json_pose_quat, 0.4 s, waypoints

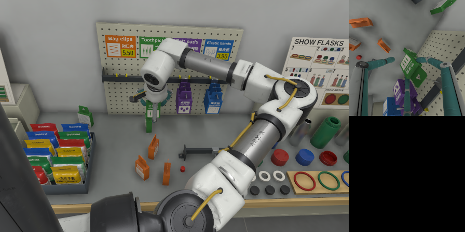R 564 -253 212, 39 -6 -92, 90 -16 40, 68, tips 0 -47 200, 35 17 200, -30 18 200. Base. Camera -147 -108 925, 66 -21 -72, -22 -97 9
{"arm": {"position": [0.564, -0.253, 0.212], "rotation": [0.154, 0.750, 0.629, 0.132], "gripper": 0.068, "thumb": [0.000, -0.047, 0.200], "index": [0.035, 0.017, 0.200], "middle": [-0.030, 0.018, 0.200]}, "base": [0.000, 0.000, 0.000]}

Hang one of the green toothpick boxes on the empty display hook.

{"arm": {"position": [0.626, -0.263, 0.213], "rotation": [0.154, 0.750, 0.629, 0.133], "gripper": 0.053, "index": [0.029, 0.016, 0.199], "middle": [-0.022, 0.018, 0.199]}}
